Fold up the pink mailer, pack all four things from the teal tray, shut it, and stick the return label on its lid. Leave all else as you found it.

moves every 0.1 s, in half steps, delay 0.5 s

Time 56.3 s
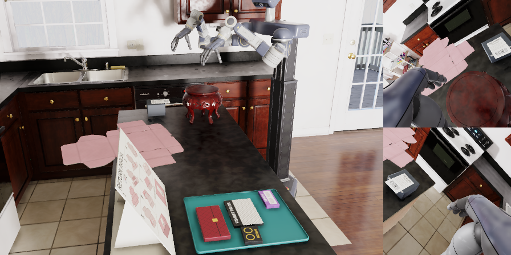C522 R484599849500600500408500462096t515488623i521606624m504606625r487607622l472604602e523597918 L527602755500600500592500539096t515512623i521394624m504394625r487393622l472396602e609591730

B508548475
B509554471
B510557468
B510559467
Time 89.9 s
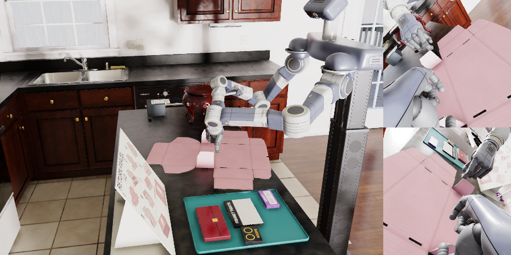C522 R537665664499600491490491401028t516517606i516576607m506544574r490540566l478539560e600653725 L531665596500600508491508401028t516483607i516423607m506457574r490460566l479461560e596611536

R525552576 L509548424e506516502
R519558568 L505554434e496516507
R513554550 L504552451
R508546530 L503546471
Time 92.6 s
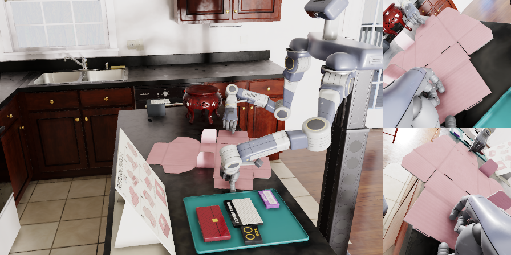C522 R555688697499600492490492401029t516517607i516577607m506544574r490540566l479539560e625663720 L541688561501600508490508401028t516483606i516423607m506457574r490460566l479461560e607620532

R505476488t499505498 L506474515t499495497e499486494
R503474487t499506497 L506472518
R501470483 L505468522t498494497
R501468477t498507496 L504468527t498493496
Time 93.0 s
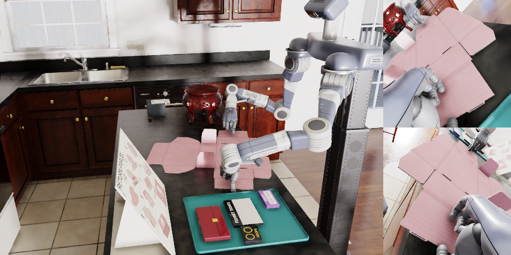C522 R554687696499600492489492401031t517514608i516577607m506544574r490540566l479539560e625663720 L541687561501600508491508401031t517486608i516423607m506457574r490460566l479461560e608620531

R502468470t498508496 L503468534t498493496
R501470464t498508496 L505468541t498493496
R498476459 L504474548t497493496
R496482458 L504482548e496492499
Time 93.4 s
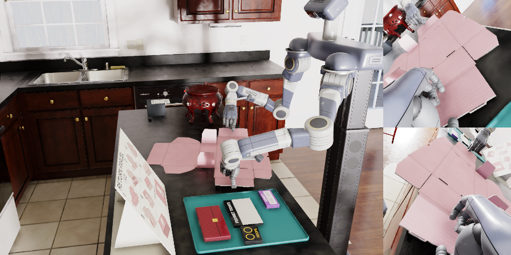C522 R554682696499600492489492401032t517513608i516577607m506544574r490540566l479539560e623662721 L541682562501600508491508401031t518486608i516423607m506457574r490460566l479461560e609617530

R496488455t499503498 L505490551
R496494455t499501499 L503498552t498499499
R496500455t499498500e491500498 L502504551t499502500
R496498455t500497501e491498498 L503508549t499504501
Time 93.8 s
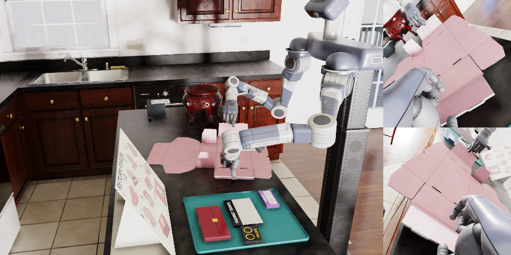C522 R554674692499600493489493401028t516517606i516577607m506544574r490540566l479539560e620661723 L542674565500600508491508401028t517484607i516423607m506457574r490460566l479461560e610614528

R496500458t500497501 L504512548t498506502
R496504461t500497501 L505516544t498507502
R498504475t501497500 L502516525t498508502
R501500493t501498500 L500512503t498509502
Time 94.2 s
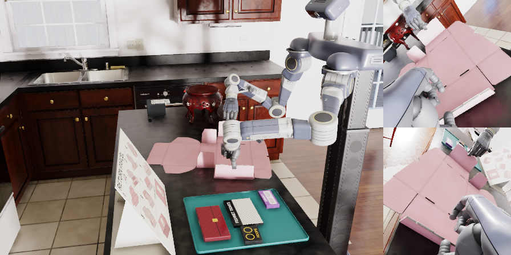C522 R553670682499600492490492401023t515522604i516577607m506544574r490540566l479539560e616660723 L543669575501600508491508401021t516477604i516423607m506457574r490460566l479461560e609613528

R504494517 L499504479t500509502
R505486538t500499500 L500494459
R507486550t500499500 L499490448e506488492
R509490555 L498492443t502502500e502486494
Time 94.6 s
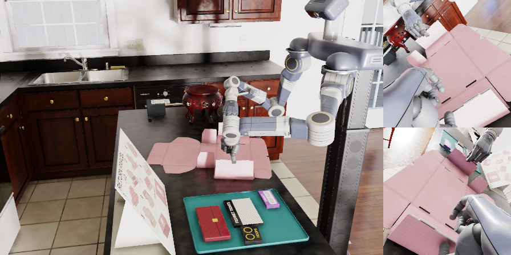C522 R552670674499600492490492401027t515518606i516577607m506544574r490540566l479539560e615660722 L544669584501600508490509401022t516477605i516423607m506457574r490460566l479461560e608614529

R506484555 L498488446e501488496
R504478545e497484531 L497484453t503502499e500488497
R504486527 L497486472t502499499
Lt500497499
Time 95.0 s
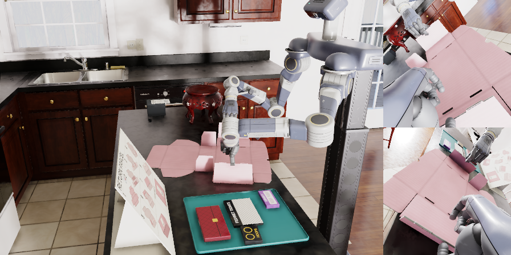C522 R552669677499600492490492401028t516517607i516577607m506544574r490540566l478539560e615660723 L543669581501600509490509401030t514485607i516423607m506457574r490460566l479461560e609614529

L504498501
hold
hold
Re501488524
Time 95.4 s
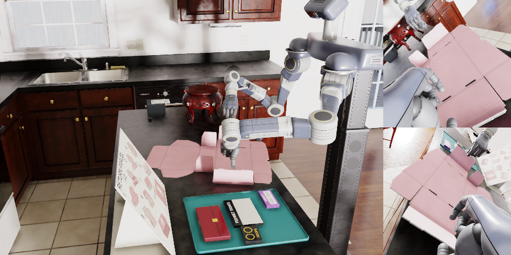C522 R553665689499600492490491401029t516516607i516577607m506544574r490540566l479539560e616658728 L542666569501600509490509401031t516486607i516423607m506457574r490460566l479461560e610610527

R500498500e504476548
Re505470554
Re505466554
Re506462555
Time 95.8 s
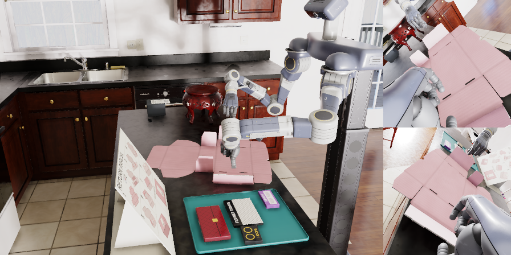C522 R554665689499600492490491401029t516516607i516577607m506544574r490540566l479539560e616658728 L542665568501600509490509401028t516484607i516423607m506457574r490460566l479461560e610610527

Re504456555
Re502452554
Re500454547
hold
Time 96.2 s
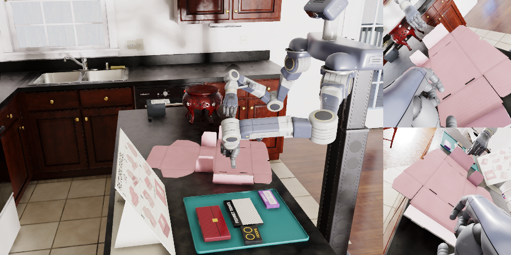C522 R554665689499600492490492401029t516516607i516577607m506544574r490540566l479539560e617654736 L542665569501600509490509401028t516484607i516423607m506457574r490460566l479461560e610610527

R504500501
hold
hold
hold
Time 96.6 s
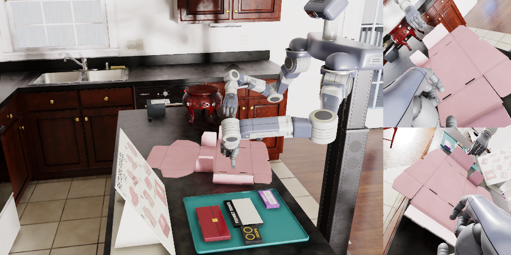C522 R554665689499600492490492401029t516516607i516577607m506544574r490540566l479539560e618642751 L542665569501600509490509401028t516484607i516423607m506457574r490460566l479461560e610610527

B499502499
B493508495
B485518489
R507496495 B477529482
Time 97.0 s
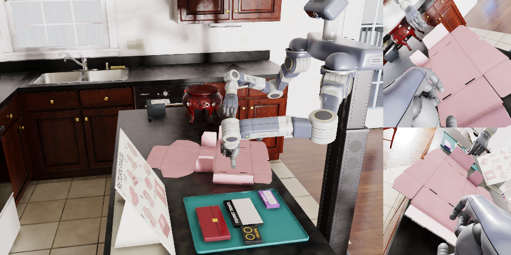C522 R554665689499600492490491401029t516516607i516577607m506544574r490540566l479539560e619641751 L542665569501600509490509401028t516484607i516423607m506457574r490460566l479461560e610610527

B471538477
B466544473
B464547471
B464547471
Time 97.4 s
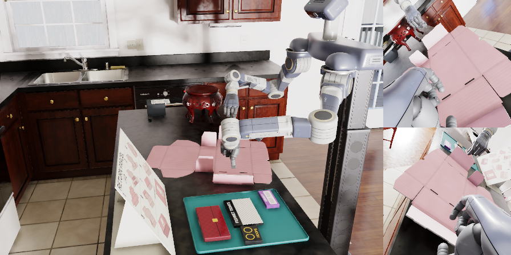C522 R557666689500600491488491401029t516516607i516577607m506544574r490540566l479539560e624641748 L543666568502600509488509401028t516484607i516423607m506457574r490460566l479461560e611610524

B466544473
B470539475
B475532479
B482523485
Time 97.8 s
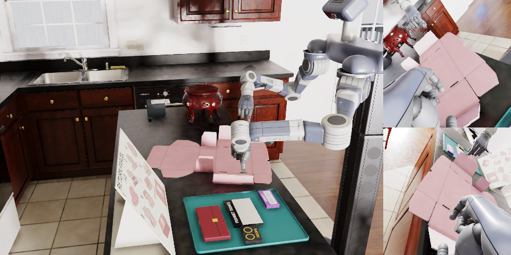C522 R578665678498600492480491402029t516516607i516577607m506544574r490540566l479539560e648641733 L555665559502600509481509402028t516484607i516423607m506457574r490460566l479461560e618610511

B490513492
hold
hold
hold
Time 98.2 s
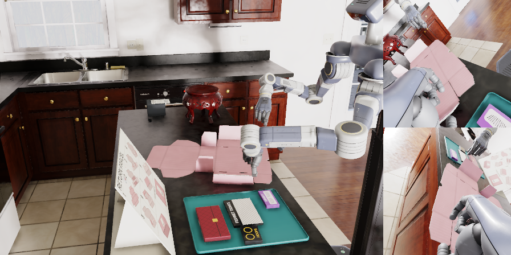C522 R595665667498600492473492404029t516516607i516577607m506544574r490540566l479539560e670641717 L563665550503600509473509404028t516484607i516423607m506457574r490460566l479461560e622610498

hold
hold
hold
hold
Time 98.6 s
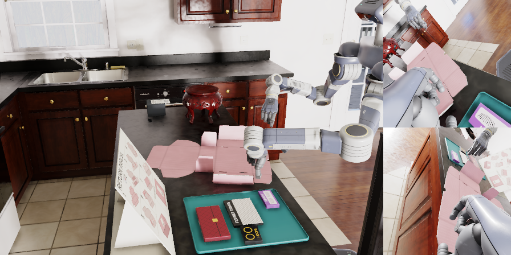C522 R598665665497600492471492405029t516516607i516577607m506544574r490540566l479539560e674641714 L564665549503600509472509405028t516484607i516423607m506457574r490460566l479461560e623610495

hold
hold
hold
R491506458495510503500 L487500541497486500500t499505506i499492509
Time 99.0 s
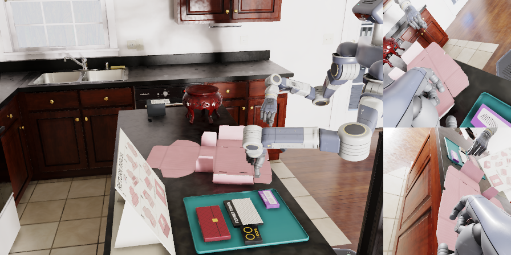C522 R598665665498600492472492405029t516516607i516577607m506544574r490540566l479539560e674641714 L564665549503600509472509405028t516484607i516423607m506457574r490460566l479461560e623610495

R477514416488520505500 L472504581496472502500t499508510i499491511
R471516400486524507500 L466506594494470501500e464500530
R470516405486526507500 L463504594496468499500e463492532
R472518406485526508500 L463504597496468502500e462494536
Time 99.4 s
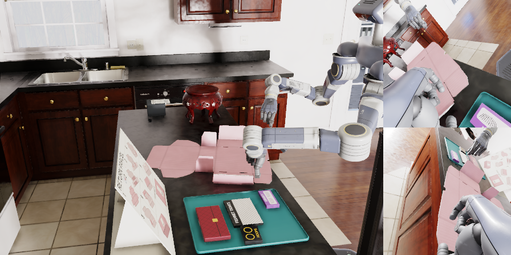C522 R598665666498600492472491405029t516516607i516577607m506544574r490540566l479539560e674641714 L564665549503600509472509405028t516484607i516423607m506457574r490460566l479461560e623610495

R478522411485526508500 L466504597496468502500t500501501e461494540
R489530426488526508500 L468504595496468502500e459492546
R500540440491526508500e545540431 L466504594496468502500e456488552
R510546456492526506500e561530436 L465508588496468502500e457486558
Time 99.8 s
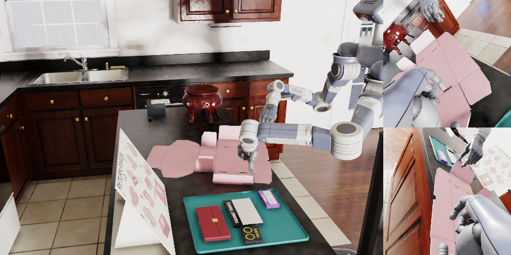C522 R593668648492599485458483411029t516516607i516577607m506544574r490540566l479539560e672648708 L557667565502600506490506401041t515491616i515414618m506457574r490460566l479461560e618611499

R514546470492524506500e559514461 L466514581496470502500e460488560
R511534481495518506500e539500491 L466524566497472503500e468498557
R512524486497510503500e519494508 L467536548499474502500e477508549
R509512492499504502500e506496508 L473544532499478502500e485514543
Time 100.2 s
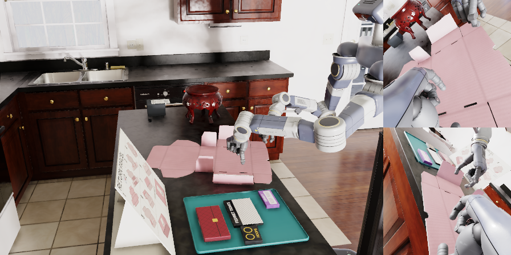C522 R588676629482596477441471424029t516516607i516577607m506544574r490540566l479539560e677659691 L548668589501600502517502402042t515492617i515414618m506457574r490460566l479461560e607608511

R504504498500502500500e500500503 L476544522499482502500e489518535
L483532514502486501500e494514526
L491520508502492501500
L497508503
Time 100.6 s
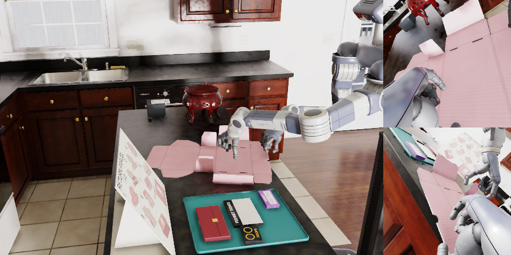C522 R590684623476594476433466434029t516516607i516577607m506544574r490540566l479539560e687660687 L541674604501600500538500408042t515492617i515414618m506457574r490460566l479461560e600607524

hold
hold
hold
hold
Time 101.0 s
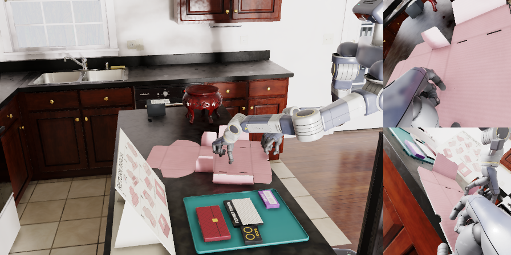C522 R590684623475594476432466435029t516516607i516577607m506544574r490540566l479539560e687660688 L536681607501600500547500412042t515492617i515414618m506457574r490460566l479461560e598610529

hold
L503498500500498500500
hold
L501498498
hold
L503498500
R501504498 L503500500
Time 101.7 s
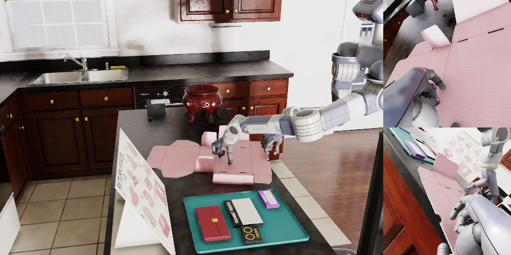C522 R590684623475594476432466435029t516516607i516577607m506544574r490540566l479539560e687660688 L536682608500600500548500412042t515492617i515414618m506457574r490460566l479461560e598610530

R497524500e489494519 L503508500
R490542502e482492524 L503516500
R479530503 L503518500
R468508504 L503518500
R465502505i499502502 L503522500
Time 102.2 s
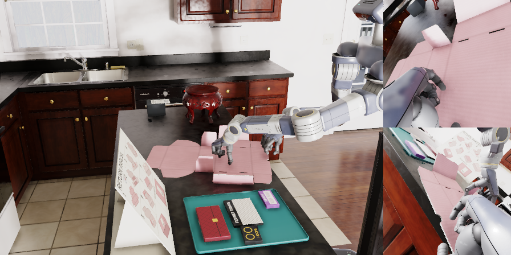C522 R590685623475594476432466435029t516516607i516577607m506544574r490540566l479539560e687660688 L536682607500600500548500412042t515492617i515414618m506457574r490460566l479461560e598610530

R466498503 L501528498
R477488502e486512473 L501530498
R489478501e494510476 Lt500499501i500500501
R493468502503500497500t500501500e487506487
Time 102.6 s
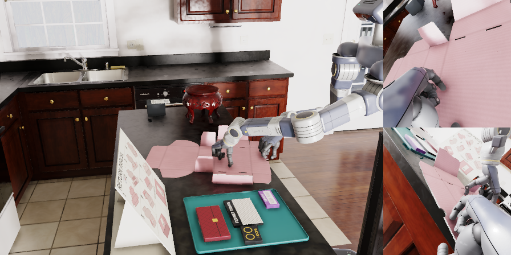C522 R585690624475594476432465435028t516516607i517576606m506544574r490540566l479539560e683660689 L536684608500600500549500413042t515492617i515414618m506457574r490460566l479461560e599612530

R490464502507500495500e473500498
R486462501508500494500i500499500e456494513 Lt500498501i499499501
R480462502508500491500t499503499i500497500
R477462502508500491500t499502500i501497499
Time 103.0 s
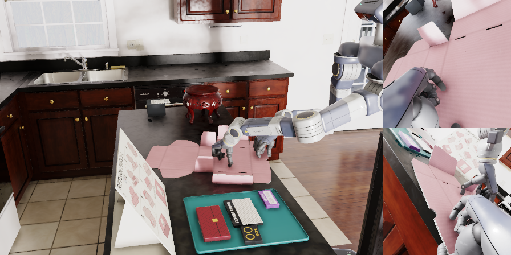C522 R581687624475594476432466435029t516516607i516577608m506544574r490540566l479539560e679662685 L536684608500600500549500413042t515493617i515415618m506457574r490460566l479461560e599613531

R473466504506500492500t499506499i501494498m500500497r500500498l500500498 Lt500498501
R469468506503500497500t500513497i502490496r500500497l501500497
R468470507497500503500t500515496i501489496m500500497
R467474509491500511500t500516496i501490497m500500497r500500497l501501497 Li500498501
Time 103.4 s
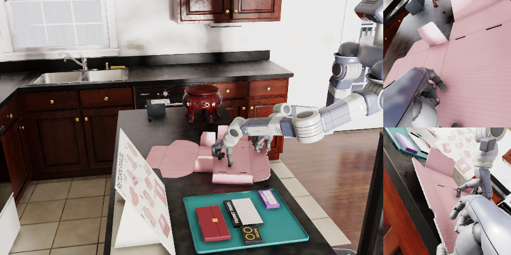C522 R579680625480596481431473433029t517516608i516576608m506544574r490540566l479539560e670661687 L536684608500600500549500413042t515493617i515415618m506457574r490460566l479461560e598613531

R464478509484500516500t500511497i500496499m500500497r500500497
R463484511482500519500t500508498i500498500m500500497l500500498 Lt499497501
R461492512482500519500t500504499i500501501m500500497r500500497l500500498
R460504514487500515500t499504498i500500501m500500497l500500498 Li500499501
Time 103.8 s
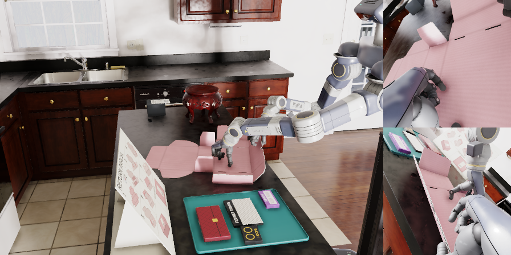C522 R573673626482597483430475433018t517522607i518566604m506544571r491540563l479539557e660657692 L536684608500600499549500413042t515493618i515415618m506457574r490460566l479461560e598612532

R460516514494502508500t499503498m500500497r499501497l500501498
R464528512501502498500t498503498i500499499m500500497l500501498
R470536511510500491500t499507498i501491497l500501498 Lt499499501
R475544508517500483500t500511496i502486497m500501498r500501499 Li501500501
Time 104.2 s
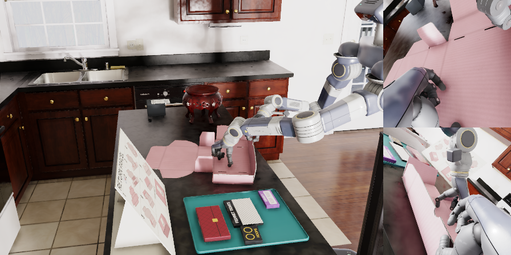C522 R565669627470591471435458437008t519530606i518562603m506544567r491540560l479540554e662657691 L536684608500600500549500413041t516492618i515414619m506457574r490460566l479461560e598613531

R482552506519500480500t499507498i502488499m500501500r500502500
R492558504519498480500t498503499i501490499m500501501l500500501
R500560503517498480500t498495502i501493500m500500503r500500502 Lt498500501
R510552501512496486500t499491504i501494501m500499503r500499503l501499503 L506532499500502500500
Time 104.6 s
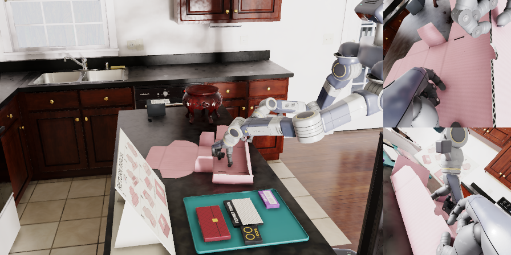C522 R558672629469590470435457437004t520535603i518564604m506544564r490541557l478541552e657655693 L536684608500600500549500413041t515491618i514413619m506457574r490460566l479461560e598613531

R518542497m500499504r500499503l501499503 Li500500501
Rm500499504r500499503l501499503 Lt497499501
Rt500499500 Lt497499501
R518538494506496492500r500500502
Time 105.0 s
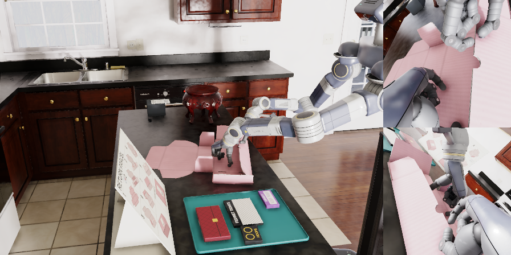C522 R553676630479596480430471435002t518539602i517568606m506545564r490542557l478541552e647650695 L535684608500600500549500413041t516492618i515414619m506457574r490460566l479461560e598612531

Rl500500501
Rm500500501
R497502500500500500500 L497502500500500500500t497498501
hold
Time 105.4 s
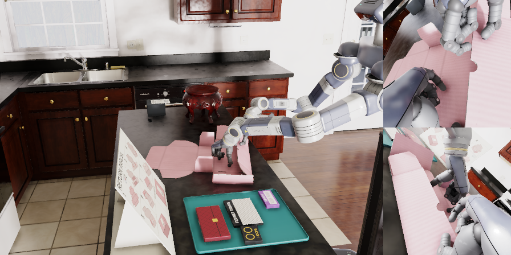C522 R553676631479596481430472435010t518532605i517571606m506543569r490541561l479540555e647650695 L536684608500600500549500413042t516492618i515415619m506457574r490460566l479461560e598612531

Lt499500500i500499500
Lt501500499
hold
Lt502501499i500498499
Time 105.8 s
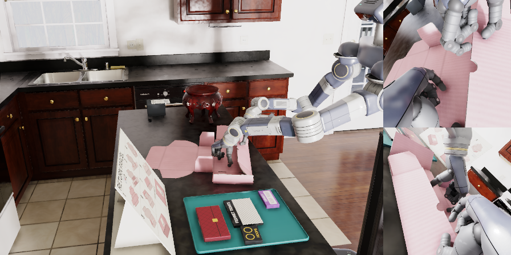C522 R553676631479596481429472435009t518532605i517570606m506543570r490541562l479540556e647650695 L536684608500600499549499413041t515492618i515415619m506457574r490460566l479461560e598612532

hold
R510512501 L506506499
R523524498499496502500 L511522496500502500500
R529536496500494500500 L515534494501502498500t502501500
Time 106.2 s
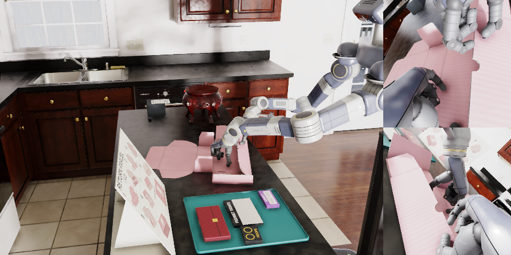C522 R553675631479596481429471435007t519532605i518563607m506543570r490541562l479540556e647650695 L535684608500600500549500413041t514491618i515414619m506457574r490460566l479461560e598612531

R524546494506494492500 L514536496i500501500
R509546495510496488500 Lt503502502
R508544494510496488500 Lt504503502i499503501
hold
hold
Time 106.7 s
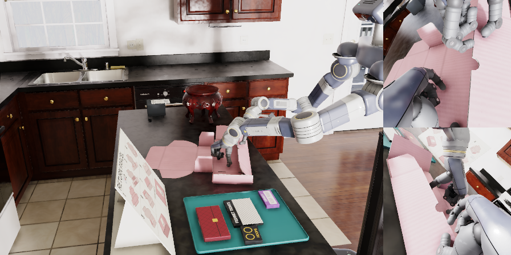C522 R554676631477595479430469435007t518533604i518566607m506543570r490541562l479540556e650652694 L535685608499600500549500413041t514491617i515412618m506457574r490460566l479461560e599613531

R517514488508496491500 Lt505503503i499502502
R521490484510496488500t498497505i500494504l500500501
R527470483509496489500t498486514i498506513m500500502r500500502 Lt506502503i499502502
R535458490510496491500t498476517i498518516r500499503l500500502e483478517
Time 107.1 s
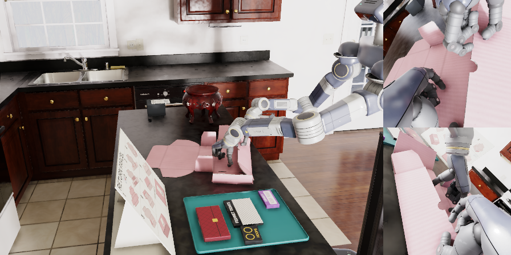C522 R554677631480596482429473434007t519534603i517568606m506543570r490541562l479540556e648650694 L536685608499600500548500412041t513491616i515413618m506457574r490460566l479461560e599613531

R542460509511498493500t498476513i498521512m500500503r500499503e501482524
R548468533511500496500t497481506 Lt507501502
R560484553510500501500t498488502i500508502l500500501 L506534489t507502501
R569498568507500504500t499496500 L508532491t507502501
